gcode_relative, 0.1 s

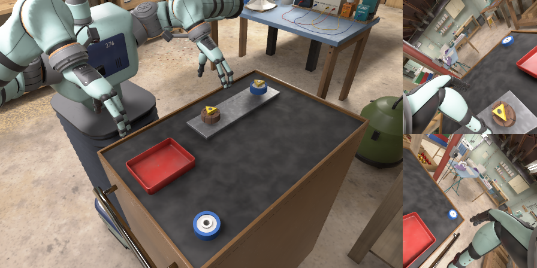R 506 -207 236, 0 0 -100, 100 0 0, 81, tips 13 -10 103, 18 89 104, 3 90 105. L 483 121 160, 0 0 -100, -100 0 0, 81, tips 13 10 103, 18 -89 104, 3 -90 105. Base. Camera 938 -383 563, -54 52 -67, 73 68 -6

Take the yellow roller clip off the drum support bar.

T1 G91 G1 X1.0 Y-1.2 Z-0.6
T2 G91 G1 X0.9 Y-1.2 Z-0.3
